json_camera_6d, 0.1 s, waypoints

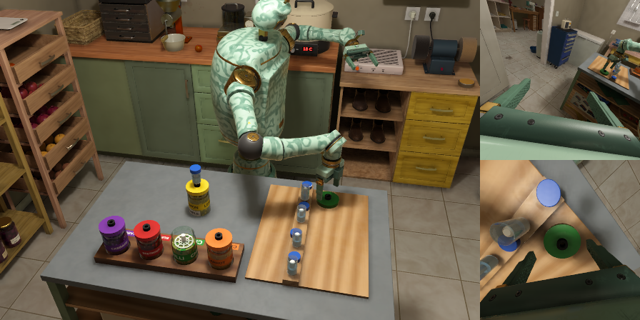R 328 111 1652, 3 82 57, 70 -43 58, 98. L 588 -447 2084, 28 79 -54, -96 19 -23, 110. Base. Camera 1125, -3 -82 -58
{"right": {"position": [0.328, 0.111, 1.652], "rotation": [-0.718, -0.383, 0.581, 0.696, -0.426, 0.578], "gripper": 0.098}, "left": {"position": [0.588, -0.447, 2.084], "rotation": [0.080, -0.584, -0.808, -0.955, 0.187, -0.229], "gripper": 0.110}, "base": [0.000, 0.000, 0.000]}

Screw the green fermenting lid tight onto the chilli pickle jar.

{"right": {"position": [0.332, 0.111, 1.656], "rotation": [-0.736, -0.372, 0.566, 0.677, -0.436, 0.594], "gripper": 0.098}, "left": {"position": [0.588, -0.447, 2.084], "rotation": [0.079, -0.584, -0.808, -0.955, 0.187, -0.229], "gripper": 0.110}, "base": [0.001, 0.000, 0.000]}
